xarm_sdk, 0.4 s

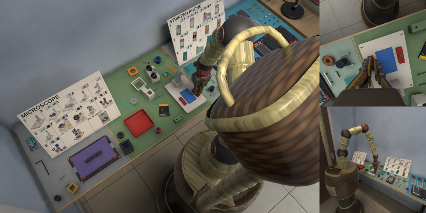R 365 -309 847, 0 0 -100, 44 90 0, 6. Base. Camera 42 404 2092, 29 -35 -89, -73 -68 3
arm.set_servo_cartesian([365.0, -308.8, 847.5, 180.0, -0.1, 153.7])
arm.set_gripper_position(40)
base.move(0.0, 0.0, 0.0)

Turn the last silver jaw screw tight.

arm.set_servo_cartesian([365.6, -308.4, 846.8, 179.7, 0.3, 153.6])
arm.set_gripper_position(136)
base.move(0.1, 0.2, 0.0)
